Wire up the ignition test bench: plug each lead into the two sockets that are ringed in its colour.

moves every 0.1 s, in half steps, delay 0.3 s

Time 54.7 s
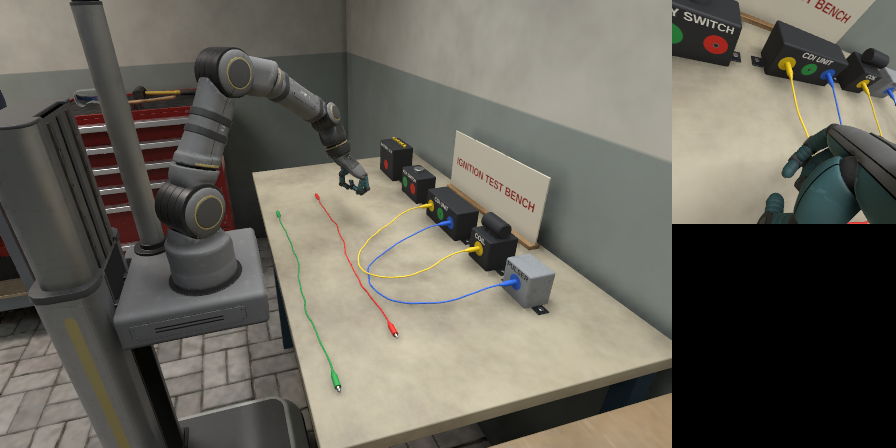C528 R502613512485597518588521457010t514523590i514556592m505536562e442524457

R395506525501436482500
R393506525503438482500
R401506523502446486500
R417506520502456488500
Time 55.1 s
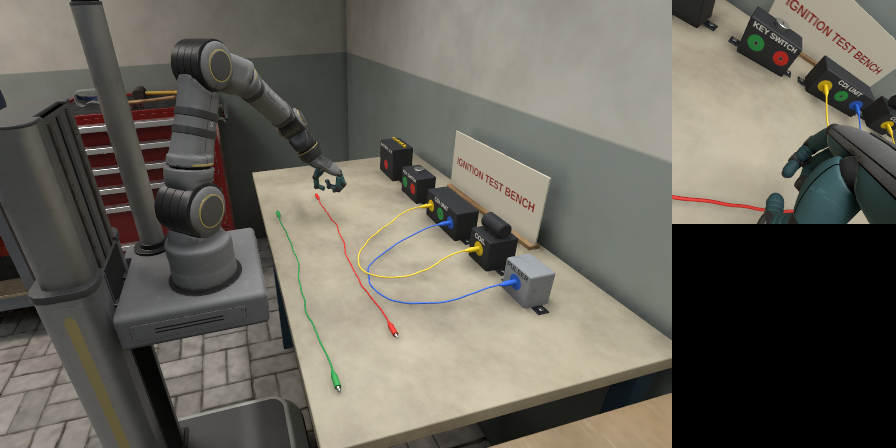C528 R485614516491599511599510492010t514523590i514556592m505536562e435520451

R448504513502472494500
R474502505
hold
hold
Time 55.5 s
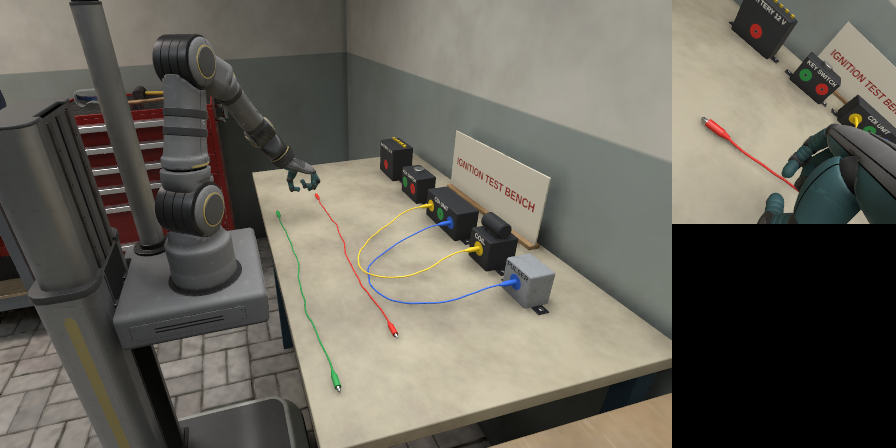C528 R470615520497599510597501523010t514523590i514556592m505536562e431519448

hold
B499499500
B492494500
R502498498 B481485500
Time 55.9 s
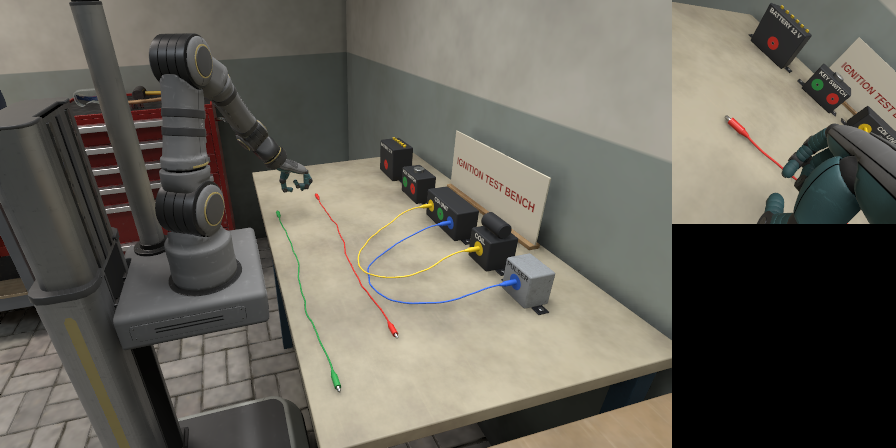C528 R467615521497599511596500527010t514523590i514556592m505536562e430519447

B470477500
B466474499
B471478499
B483487500
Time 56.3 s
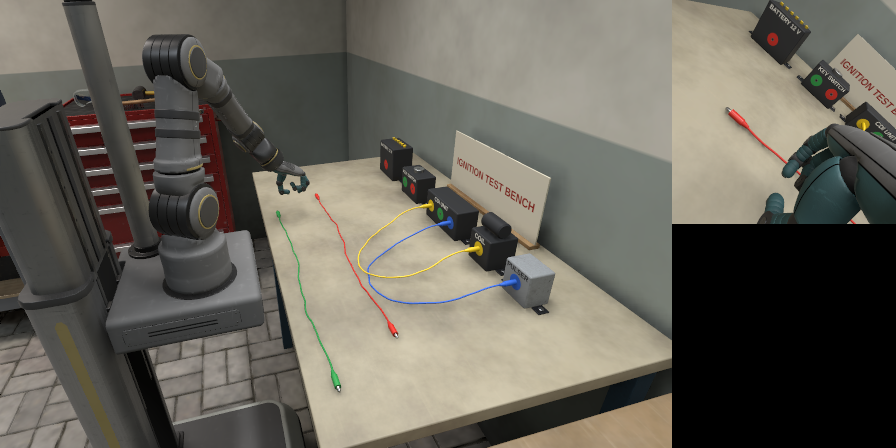C528 R463615514496599511596501527010t514523590i514556592m505536562e425518440

hold
hold
hold
hold
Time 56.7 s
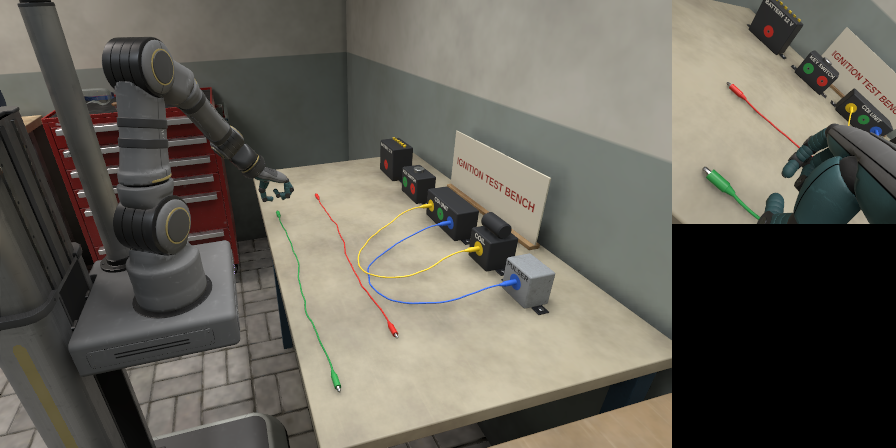C528 R456615505497599511596500527010t514523590i514556592m505536562e419519432

hold
hold
R502502500
R498520508
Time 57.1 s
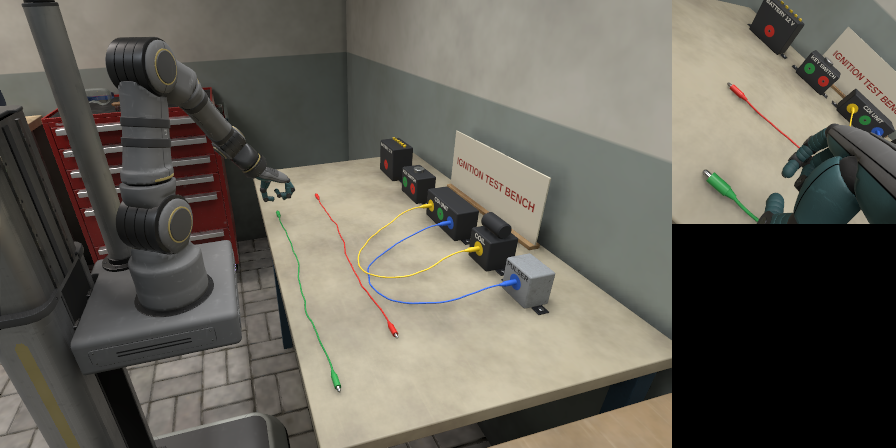C528 R456615506496599511596501527010t514523590i514556592m505536562e419519432

R496540516
R493556522
R495562524
R496560518
R498552512
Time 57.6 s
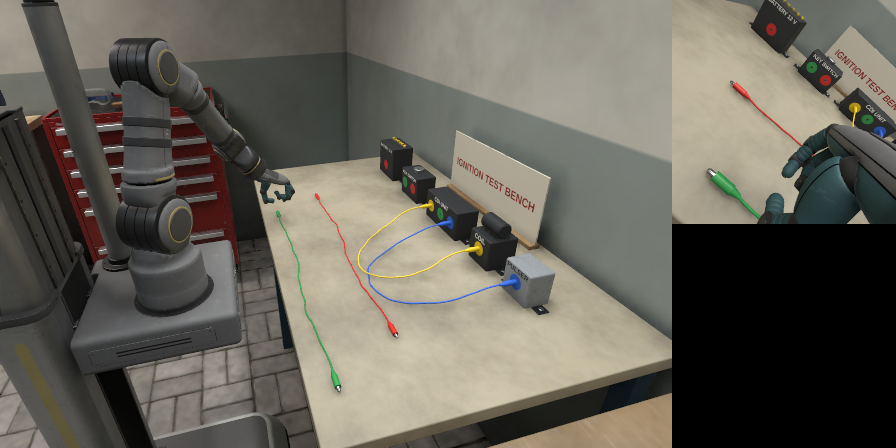C528 R456619507497599510596501527010t514523590i514556592m505536562e420520438

R500540506
R500528502
hold
R502506498
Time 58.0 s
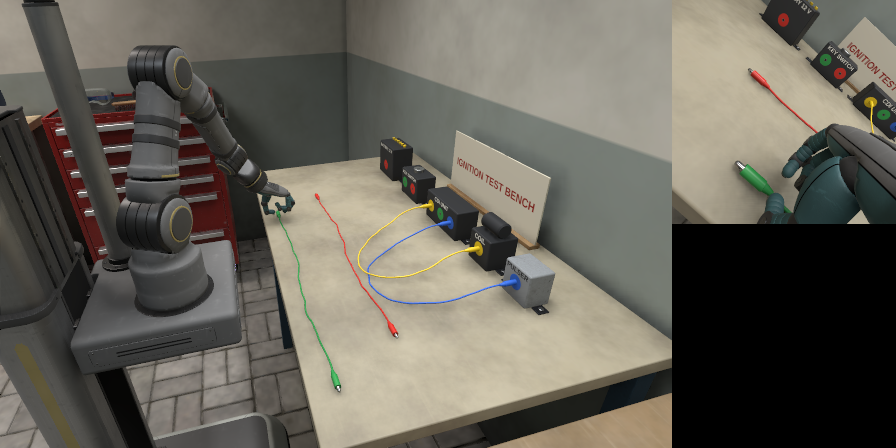C528 R455629511497599510596501527010t514523590i514556592m505536562e422524446

hold
hold
R500502498500502500500t500502500i500497500
R500502498500504500500t500504500i500495500
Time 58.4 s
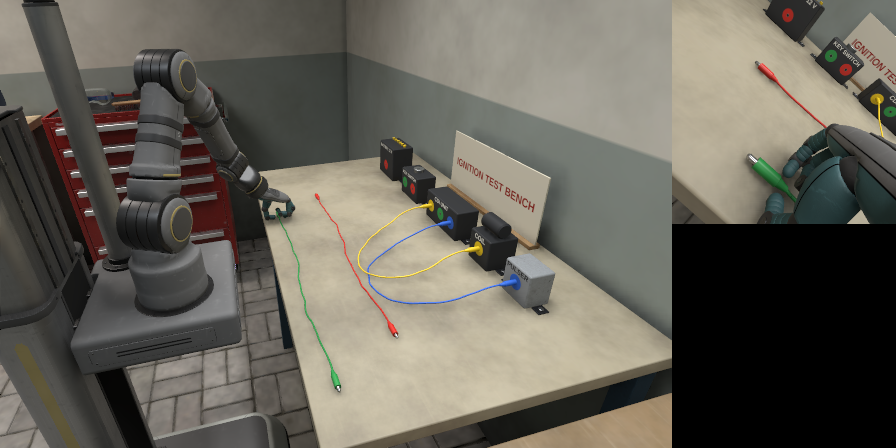C528 R455632511497599511596500527010t514523590i514555591m505536562e422524448

R500502498500506500500
R502500498500506500500t500503500i500496500
R502500498500508500500i500496501
Rt500502501i500496501
R500502498500508500500i500496500
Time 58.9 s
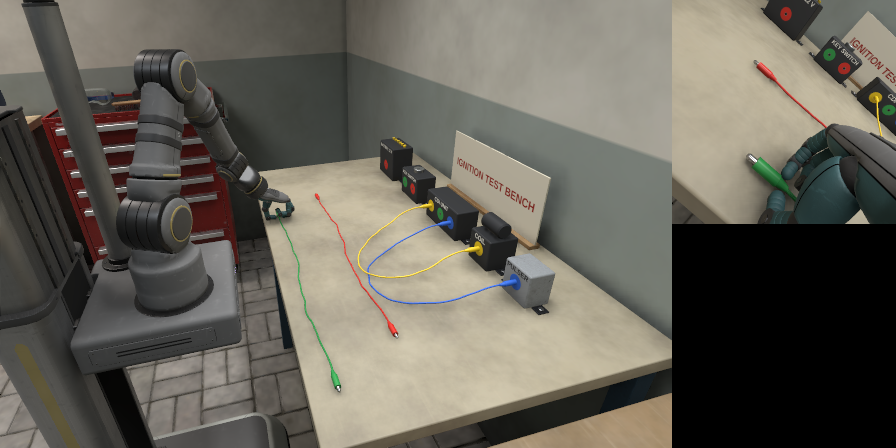C528 R455632511497599511597500524004t514527590i515551591m505536562e422525448

R500500498500506500500t500503500i501495500
R500486498t500503500i501495500
R504470498500504500500t500500499i500499499
R512446496500514504500t501505497i501496496m500500499
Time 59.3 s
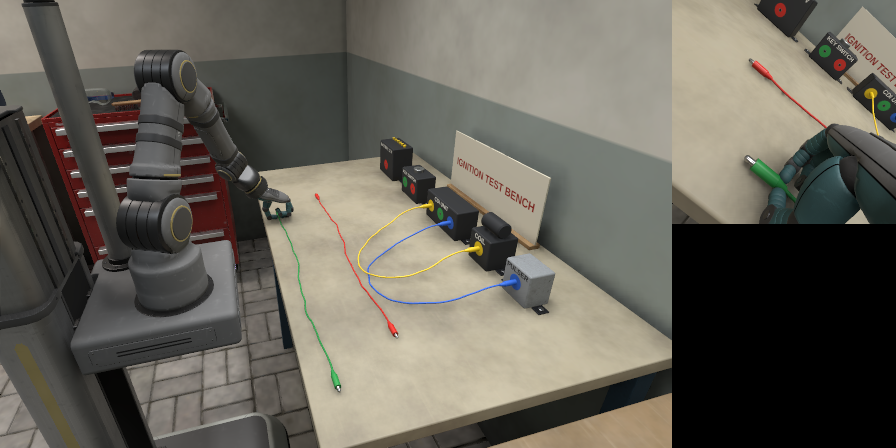C528 R455632511498599511598500520000t515529590i516547592m505536562e422525448

R526430491500528508500t501508496i501494495m500500497
R551432481500544514500t501504498i501497498
R573444472499556520500t500504499i500496499m500500497
R587466466499564522500m500500497
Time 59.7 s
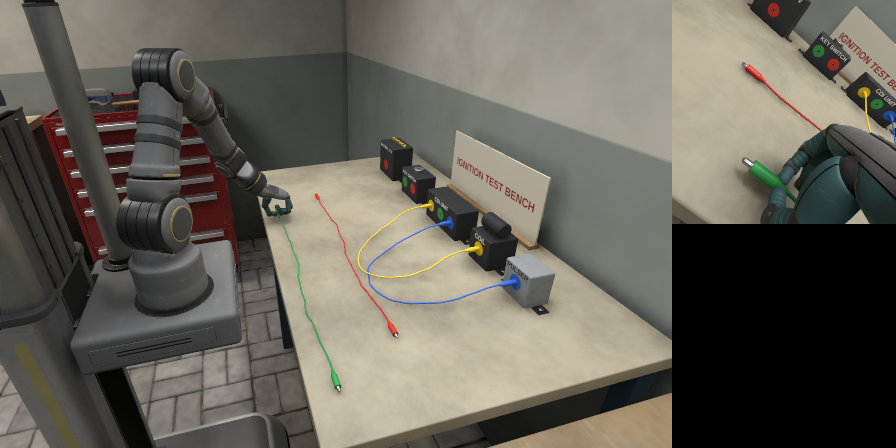C528 R456626511497599511599501515000t515530590i516545591m505536561e422523444

R591480464501566522500i501495498
R591490464503566522500t501505498m500500497
R589494466507566520500
R587496466509566520500
